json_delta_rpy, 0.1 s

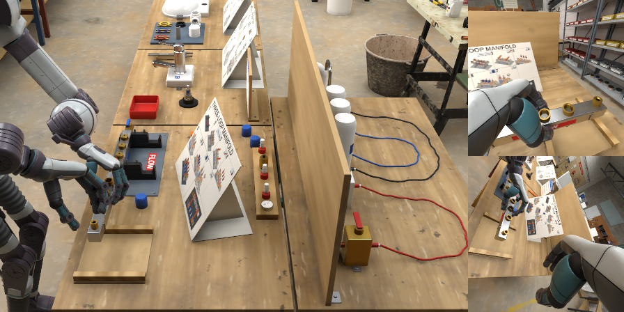R 490 -589 335, 37 -30 -88, 58 82 -4, 52, tips 21 22 153, 30 94 155, 6 94 155. L 457 -278 134, 1 -48 -88, -100 1 -1, 30, tips 20 -35 153, 29 -85 154, 6 -86 154. Base. Camera 813 -1602 1185, 2 83 -56, 100 -2 1

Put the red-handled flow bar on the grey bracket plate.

{"left": {"position": {"x": 2.8, "y": 21.5, "z": 4.2}, "grip": 0.12}}
